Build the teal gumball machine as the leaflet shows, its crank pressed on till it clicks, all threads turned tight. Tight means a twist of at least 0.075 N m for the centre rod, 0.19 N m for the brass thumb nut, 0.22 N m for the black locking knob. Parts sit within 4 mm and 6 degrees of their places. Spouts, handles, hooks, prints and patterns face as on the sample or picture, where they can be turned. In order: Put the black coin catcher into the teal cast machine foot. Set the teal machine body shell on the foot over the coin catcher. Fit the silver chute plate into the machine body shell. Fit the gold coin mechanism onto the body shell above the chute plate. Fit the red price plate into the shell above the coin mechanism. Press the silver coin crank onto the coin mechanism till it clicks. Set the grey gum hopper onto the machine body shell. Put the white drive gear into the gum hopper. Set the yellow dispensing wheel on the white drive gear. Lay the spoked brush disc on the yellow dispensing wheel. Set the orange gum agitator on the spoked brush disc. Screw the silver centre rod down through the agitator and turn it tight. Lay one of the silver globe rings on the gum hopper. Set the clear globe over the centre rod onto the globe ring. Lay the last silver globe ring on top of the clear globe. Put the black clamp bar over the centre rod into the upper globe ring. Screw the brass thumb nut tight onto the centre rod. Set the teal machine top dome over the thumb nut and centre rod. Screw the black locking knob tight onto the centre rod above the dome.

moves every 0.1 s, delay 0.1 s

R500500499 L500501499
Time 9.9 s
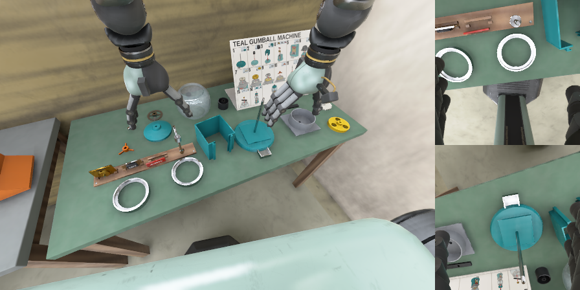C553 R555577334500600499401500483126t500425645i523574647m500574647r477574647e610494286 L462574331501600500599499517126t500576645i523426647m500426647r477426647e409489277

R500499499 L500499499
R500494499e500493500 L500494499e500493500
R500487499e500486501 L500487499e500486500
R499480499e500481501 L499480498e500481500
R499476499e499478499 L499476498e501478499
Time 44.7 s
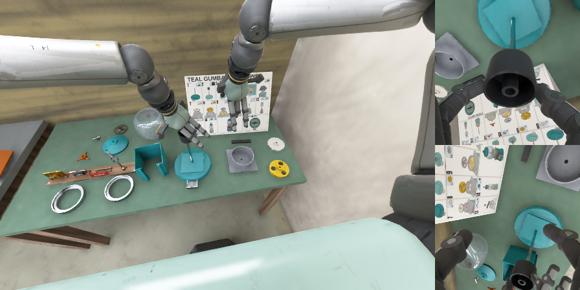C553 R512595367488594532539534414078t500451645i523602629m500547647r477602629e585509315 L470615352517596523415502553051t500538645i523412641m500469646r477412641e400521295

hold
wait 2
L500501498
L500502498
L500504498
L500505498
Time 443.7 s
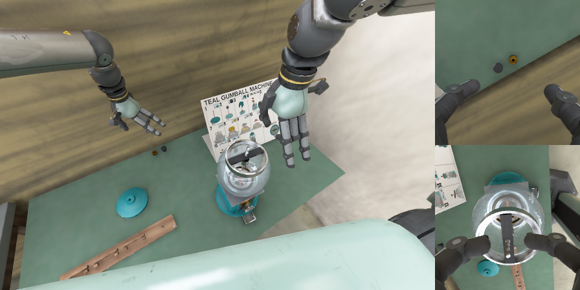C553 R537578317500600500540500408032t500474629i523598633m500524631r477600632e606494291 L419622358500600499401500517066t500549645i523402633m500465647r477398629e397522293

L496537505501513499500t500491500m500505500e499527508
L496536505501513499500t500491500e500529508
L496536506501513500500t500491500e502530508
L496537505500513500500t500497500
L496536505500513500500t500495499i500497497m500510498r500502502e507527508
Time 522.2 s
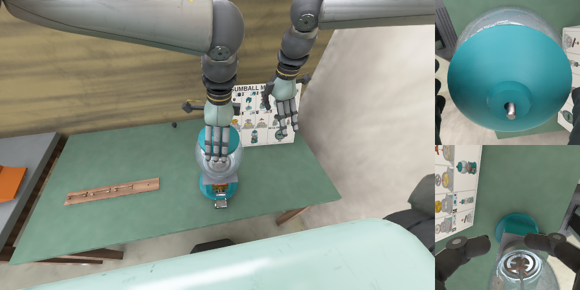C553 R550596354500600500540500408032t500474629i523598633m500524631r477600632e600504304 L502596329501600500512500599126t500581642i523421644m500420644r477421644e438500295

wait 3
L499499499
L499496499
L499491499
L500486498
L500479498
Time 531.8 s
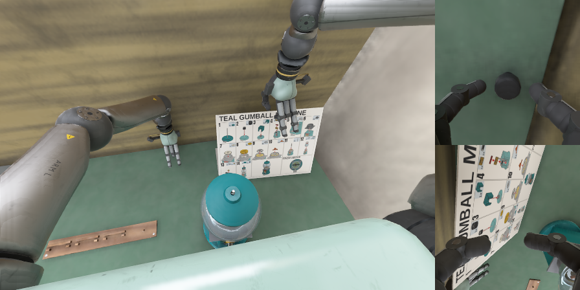C553 R550596354500600500540500408032t500474629i523598633m500524631r477600632e600504304 L442674372500600500478500598047t500534645i523399631m500469647r477399631e428565307

L500500499
hold
Lt500498500m500502500r500498498
Lt500495500m500505500
Lt500495500
Lt500495500m500505500r500498498
Lt500495500m500505500
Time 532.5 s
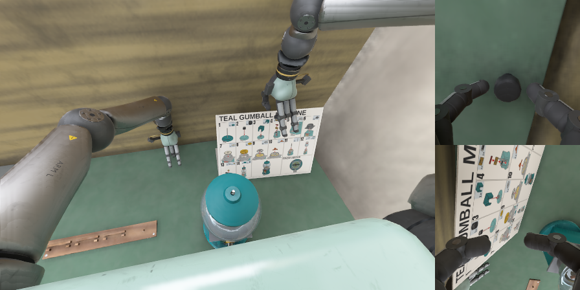C553 R550596354500600500540500408032t500474629i523598633m500524631r477600632e600504304 L442674372500600500478500598039t500529645i523399631m500473646r477399631e428565307

Lt500494500m500505500
Lt500495500m500505500
Lt500495500m500505500
Lt500495500m500505500
Lt500494500m500505500
Lt500495499i500499499m500507498r500498498
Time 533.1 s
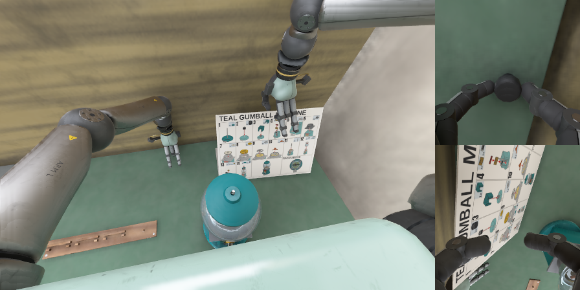C553 R550596354500600500540500408032t500474629i523598633m500524631r477600632e600504304 L442674372500600500478500598026t500523645i523399631m500479647r477400631e428565307

Lt500491496i500502502m500515494r500501501
Lt500487495i500506505m500521491r500505504
Lt500487495i500508506r500507505
Lt500485495i500508506m500522492r500507505
Li500506505r500507505
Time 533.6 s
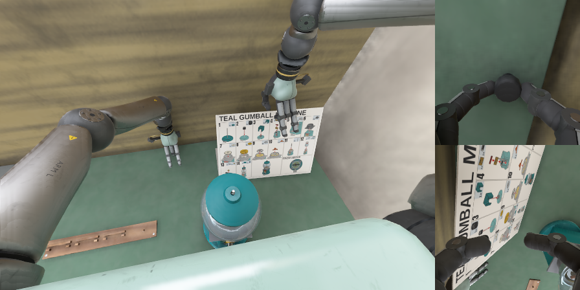C553 R550596354500600500540500408032t500474629i523598633m500524631r477600632e600504304 L442674372500600500478500598023t500522645i523406637m500481646r477407637e428565307

Li500507504m500522491r500507504
L500499499t500485494m500523490r500507504
L500492499i500502501r500506503
L499483498r500507504
L500473496500501500500r500507503
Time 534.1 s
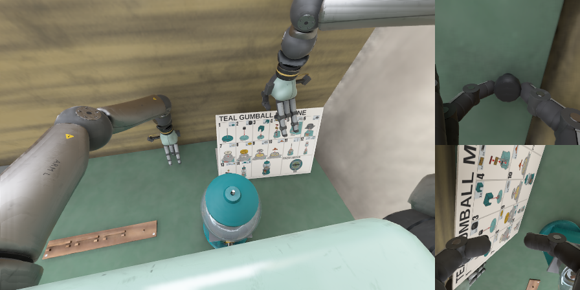C553 R550596354500600500540500408032t500474629i523598633m500524631r477600632e600504304 L442670371500600500478500598023t500521645i523416643m500481646r477416642e426562307

L503467492500503499500
L506461486500507500500
L508458480500510500500
L510457477500511500500
L510457476500512500500
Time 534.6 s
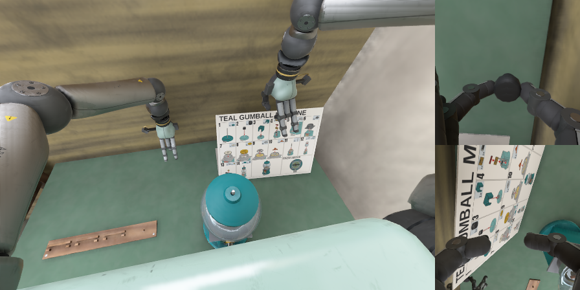C553 R550596354500600500540500408032t500474629i523598633m500524631r477600632e600504304 L446649364500600501492499600023t500521645i523416643m500481646r477422644e413545305

L510455476499512500500
L510455476499512500500
L510457476499512500500e491468490
L510457476499512500500e493468489
L511456477499512500500e497465488
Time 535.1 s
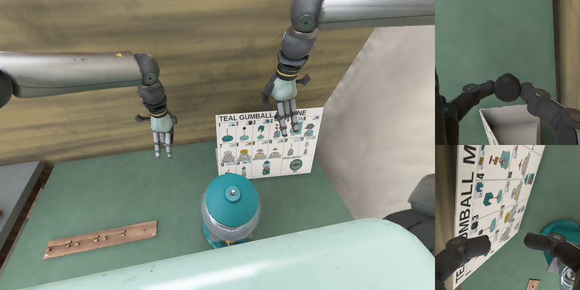C553 R550596354500600500540500408032t500474629i523598633m500524631r477600632e600504304 L451624351500600501515499599023t500521645i523416643m500481646r477422644e405527299

L511457477499512500500e500462486
L510458476500512500500e499465485
L510457476500512500500e500465483
L510456477499512500500e504463481
L509458477499511500500e504468482
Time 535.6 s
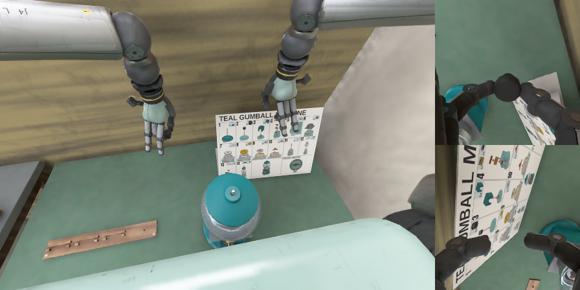C553 R550596354500600500540500408032t500474629i523598633m500524631r477600632e600504304 L457599339500600501538499592023t500521645i523416643m500481646r477422644e405506290

L509461479499511500500e503472482
L508465481499510500500e506470480
L507474485500507500500e506477484
L505482489500505500500e503487490
L502491495
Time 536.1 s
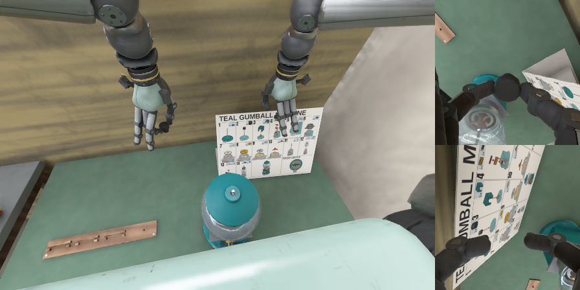C553 R550596354500600500540500408032t500474629i523598633m500524631r477600632e600504304 L462582330500600501552499585023t500521645i523416643m500481646r477422644e407493281

hold
hold
hold
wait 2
B497499500
B488497500
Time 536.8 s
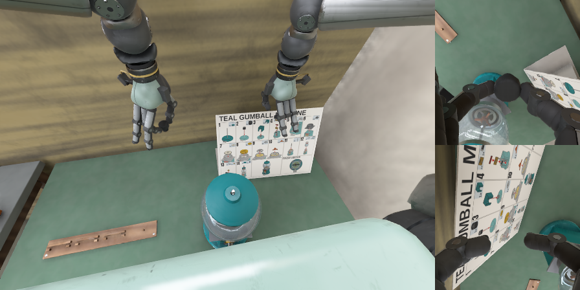C553 R550596354500600500540500408032t500474629i523598633m500524631r477600632e600504304 L462581330500600500553500585023t500521645i523416643m500481646r477422644e407493280

L500500497 B476495500
B464492500
B455490501
B447488501
B441487500
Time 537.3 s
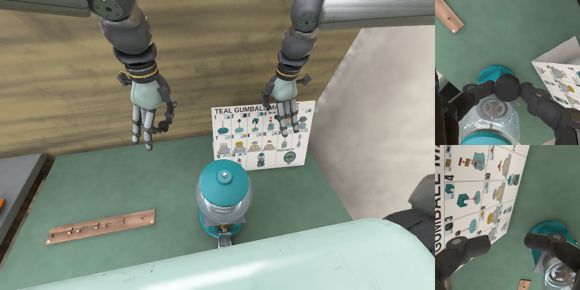C553 R550596354500600500540500408032t500474629i523598633m500524631r477600632e602504300 L462581329500600500553499585023t500521645i523416643m500481646r477422644e408493277

B440486500
B439486501
B443487501
B451489500
B458490500
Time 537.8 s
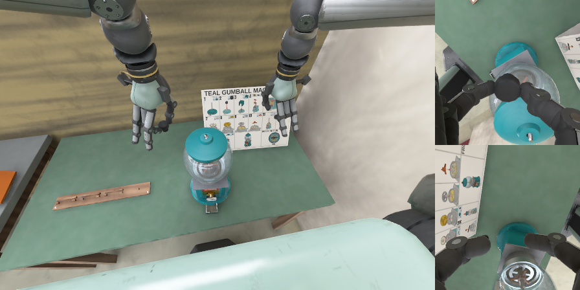C552 R549596355500600500540500408032t500474629i523598633m500524631r477600632e601504303 L461581330500600501553499585023t500521645i523416643m500481646r477422644e407493279

B467493500
B480496500
B491498500
hold
hold
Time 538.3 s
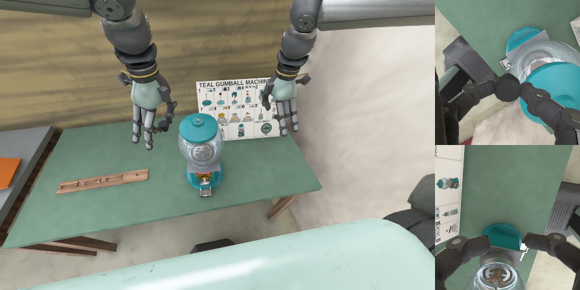C552 R549596355500600500540500408032t500474629i523598633m500524631r477600632e600504305 L462581330500600501553499585023t500521645i523416643m500481646r477422644e407493281

hold
hold
hold
hold
hold
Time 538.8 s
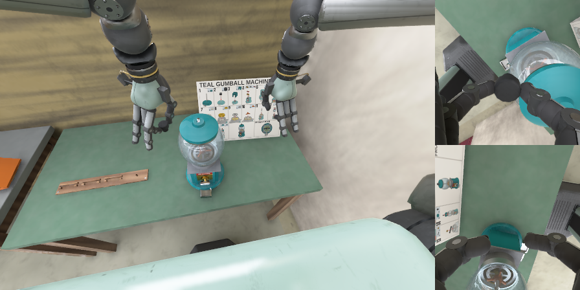C553 R550596354500600500540500408032t500474629i523598633m500524631r477600632e600504304 L462581330500600501553499585023t500521645i523416643m500481646r477422644e407493280

L508498503
L517495507
L528491512
L535489515
L538488517
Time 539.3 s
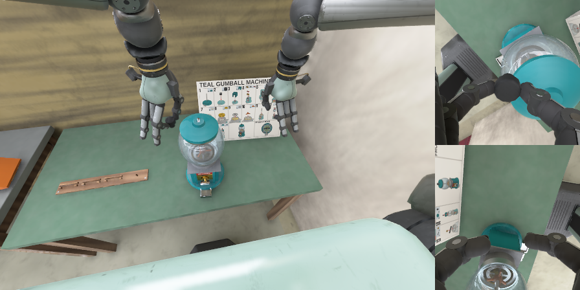C553 R550596354500600500540500408032t500474629i523598633m500524631r477600632e600504304 L471578334500600500553500585023t500521645i523416643m500481646r477422644e418491285

L536489516e544493506
L528491512e538490500
L519493508e527494499
L509497503500500500500e513499501
L501500500
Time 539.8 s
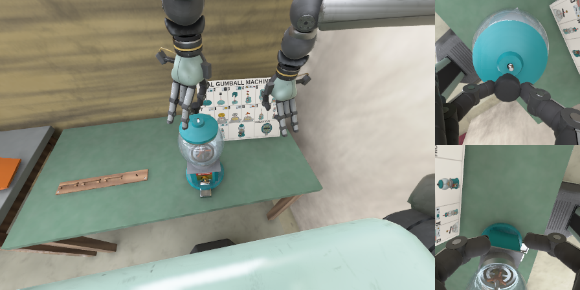C553 R549596354500600500540500408032t500474629i523598633m500524631r477600632e600504304 L486573341500600500553500585023t500521645i523416643m500481646r477422644e435488286

hold
hold
L498507500500500499500
L496514501499500498500
L495517500
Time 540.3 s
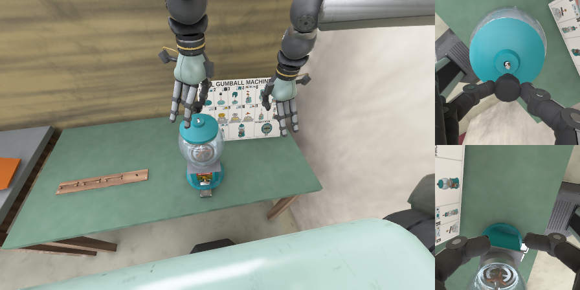C553 R549596354500600500540500408032t500474629i523598633m500524631r477600632e600504304 L486575342501600499553500585023t500521645i523416643m500481646r477422644e433490287

L497515500
L500510498
hold
hold
L499500499
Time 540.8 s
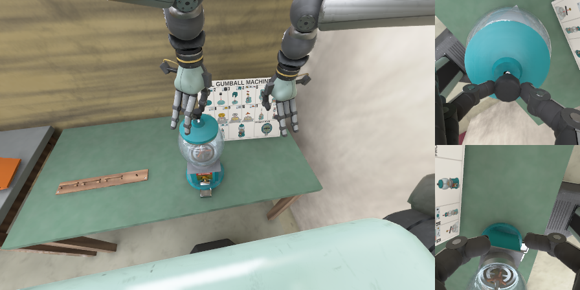C553 R550596354500600500540500408032t500474629i523598633m500524631r477600632e600504304 L485580342501600499553500585023t500521645i523416643m500481646r477422644e432492289

hold
L499502499
L499505499
L499506499
L499506499
L500500499
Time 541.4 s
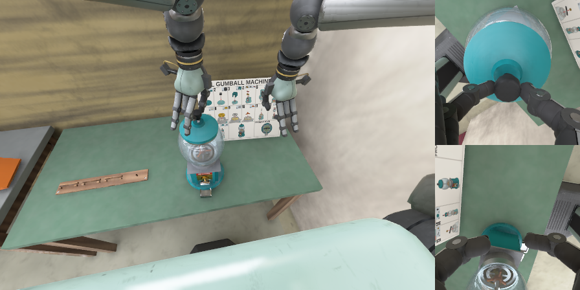C553 R550596354500600500540500408032t500474629i523598633m500524631r477600632e600504304 L485582342502600499553500585023t500521645i523416643m500481646r477422644e431493289

hold
L500501499
hold
hold
hold
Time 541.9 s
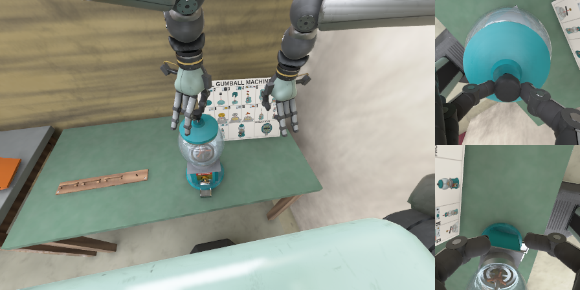C553 R550596354500600500540500408032t500474629i523598633m500524631r477600632e600504304 L485582342501600499553500585023t500521644i523416643m500481646r477422644e432493289

L499501499
L498502500
hold
L500502500
hold
L501502500
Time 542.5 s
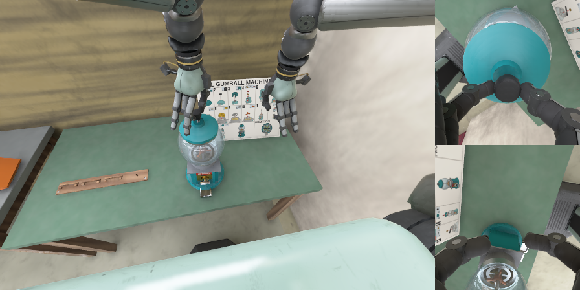C553 R550596354500600500540500408032t500474629i523598633m500524631r477600632e600504304 L485582343501600499553500585023t500521644i523416643m500480646r477422644e432493290

L501502499
L501502498
L501502498
L500501497
L499500497
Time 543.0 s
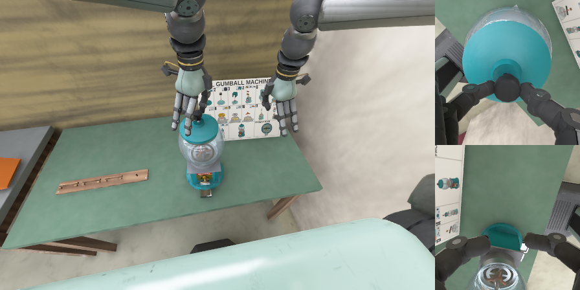C553 R550596354500600500540500408032t500474629i523598633m500524631r477600632e600504304 L485582342501600499553500585023t500521644i523416643m500480646r477422644e432493290

L498500497
L498501498
L497501499
hold
L497500499
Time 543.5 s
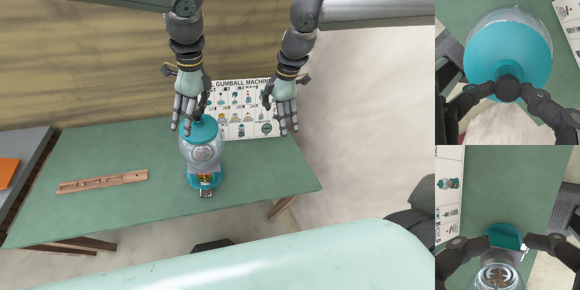C553 R550596354500600500540500408032t500474629i523598633m500524631r477600632e600504304 L485582342502600499553500585023t500521644i523416643m500481646r477422644e431493289

L498501500
L498501501
L499500501
L500501501t500486496m500524490r500501501
L500501500
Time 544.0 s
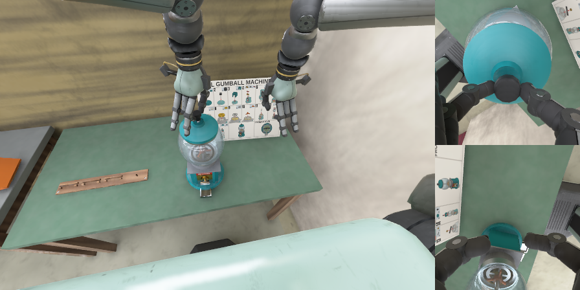C553 R550596354500600500540500408032t500474629i523598633m500524631r477600632e600504304 L485582343502600499553500585023t500521644i523416643m500480646r477422644e431494290

L500500498
hold
hold
L499501499
L499503499
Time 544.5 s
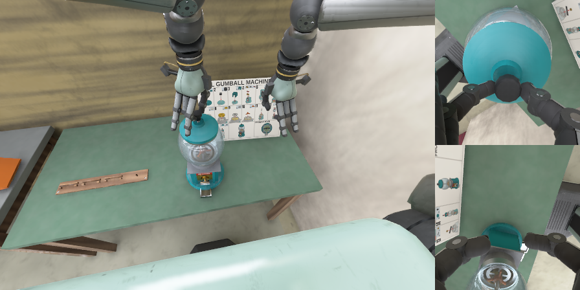C553 R550596354500600500540500408032t500474629i523598633m500524631r477600632e600504304 L485582342501600499553500585023t500521645i523416643m500481646r477422645e431493290

L499504499
L499505499
L499500499
hold
hold
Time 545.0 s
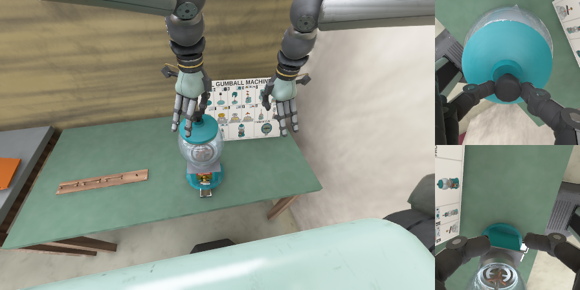C553 R549596354500600500540500408032t500474629i523598633m500524631r477600632e600504304 L485583342501600499553500585023t500521645i523416643m500481646r477422645e431494290

hold
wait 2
L498499500500502500500
L498499500500508500500
L498500500500515500500
L498500500501523499500
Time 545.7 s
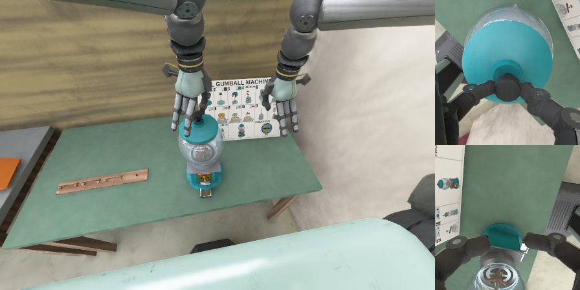C553 R549596354500600500540500408032t500474629i523598633m500524631r477600632e600504304 L485583342501600498560501580023t500521645i523416643m500481646r477422645e432493290

L498499500501532499500
L498499500501539499500
L498500500501544500500
L498500500501545500500
L499499500500546499500
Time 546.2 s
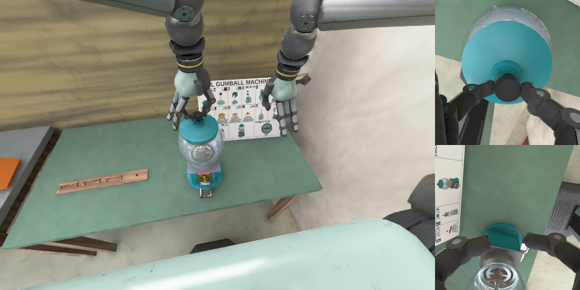C553 R550596354500600500540500408032t500474629i523598633m500524631r477600632e600504304 L485583342501600499597499524023t500522645i523415643m500481646r477422645e434489286

L499500500500545499500
L499500500501546499500
L499500500501546499500
L499500499501546499500
L499499499501545499500
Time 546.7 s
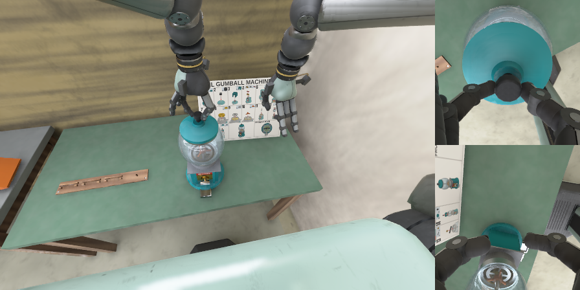C553 R550596354500600500540500408032t500474629i523598633m500524631r477600632e600504304 L485583342501600499582498442023t500522645i523415643m500481646r477422645e439484282

L499500499500545499500
L500500499500545500500
L499500499501545499500
L499500498501531499500
L499500498500513500500
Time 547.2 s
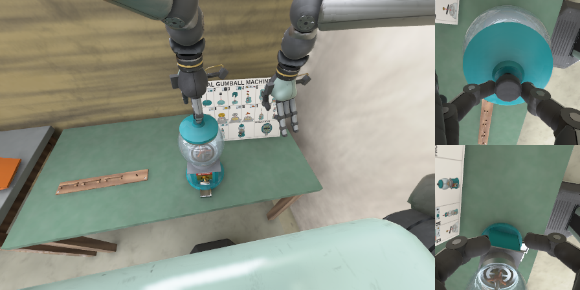C553 R549596354500600500540500408032t500474629i523598633m500524631r477600632e600504304 L485583342502600499512499401023t500522645i523415643m500481646r477422645e443481277

hold
hold
L499500498500498500500t500490496i500497498m500515494
L499500498500495500500t500498499i500499500m500504499
L500500498500491500500t500501500m500499500
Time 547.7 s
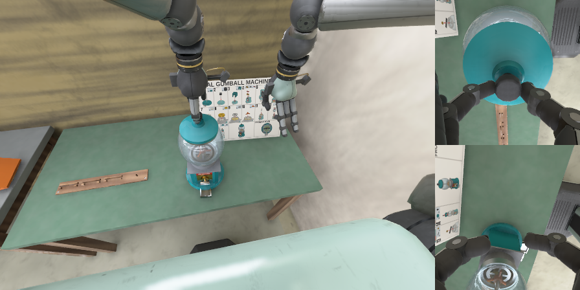C553 R550596354500600500540500408032t500474629i523598633m500524631r477600632e600504304 L485583342501600499509499400023t500522645i523416643m500481646r477422645e444481277

L501500498501487501500
L501500498501479501500t500501500
L500500499500470501500t500501500i500501501m500500499
L499500499500459500500t500504500i500497498m500497500r500495498
L499501499500450500500t500507500i500491494m500493500r500487493
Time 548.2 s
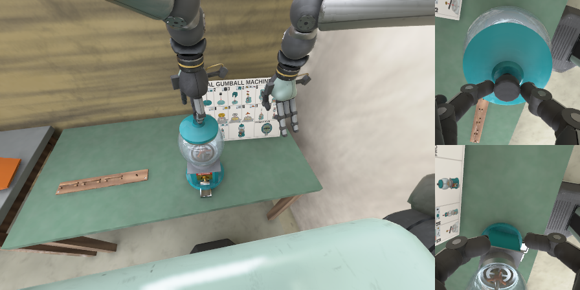C553 R550596354500600500540500408032t500474629i523598633m500524631r477600632e600504304 L485583342500600499548500412028t500523645i523415642m500478646r477422645e441483280

L500501499501447501500i500493495m500493500r500486492
L500501499501446501500i500488491m500496500r500486492
L500500498500447500500i500493495r500487491
L500500499500447500500i500491493r500489492
L500500499500445500500i500493494r500493494
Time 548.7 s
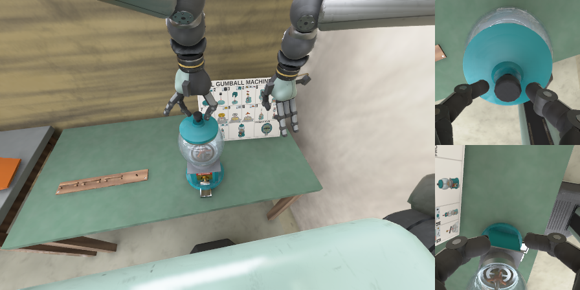C553 R550596354500600500540500408032t500474629i523598633m500524631r477600632e600504304 L485583342500600500600500494040t500530646i523404635m500472646r477403634e435488286

L499501499501446501500
L499501499500446501500r500497498
L500500499500447500500i500497497r500496497
L500500499501446500500r500497497e495510507
L500501498500445500500i500496496r500499499
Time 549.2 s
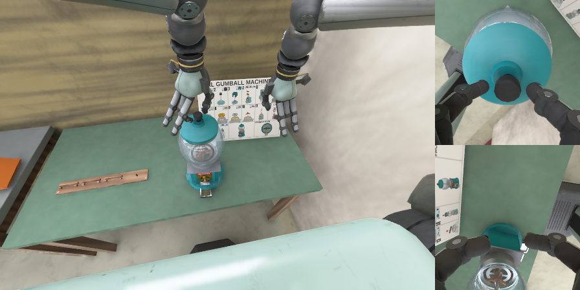C553 R550596354500600500540500408032t500474629i523598633m500524631r477600632e600504304 L485583342500600500556500583041t500530646i523400632m500472646r477397629e431495291

L500501498500445500500e500503503
L500501499500446501500r500498498e503497499
L500500499500446501500e502500500
L500500499500446500500e501500500
L499500499501445500500e500500500
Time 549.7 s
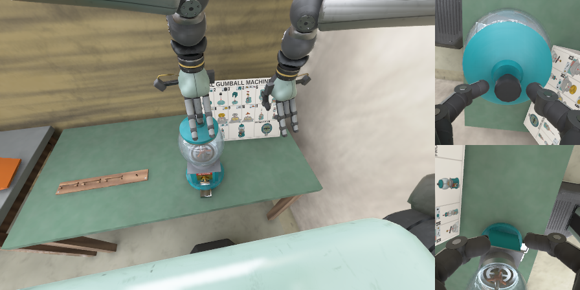C553 R550596354500600500540500408032t500474629i523598633m500524631r477600632e600504304 L485583342500600499457501590041t500530646i523400632m500472646r477399631e431496291

L499500498501446501500e500500500
L500501498500447500500e501500500
L500501499500447500500e500501501
L499501499500445500500e501500500
L499500499500446500500e500500500
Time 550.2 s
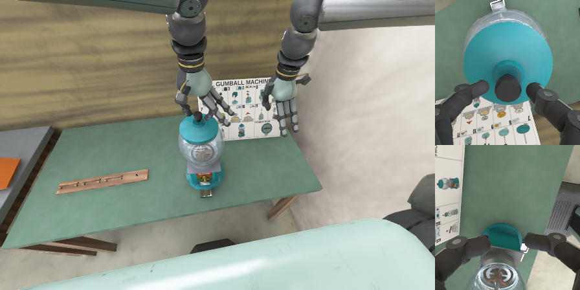C553 R550596354500600500540500408032t500474629i523598633m500524631r477600632e600504304 L485583342500600500400500509041t500530646i523400632m500472646r477399631e431496291

L500500498501447500500e500500500
L500500499501446500500e500500500
L499500499500446500500e500501501
L499501499500446500500e501500500
L500501499500447500500
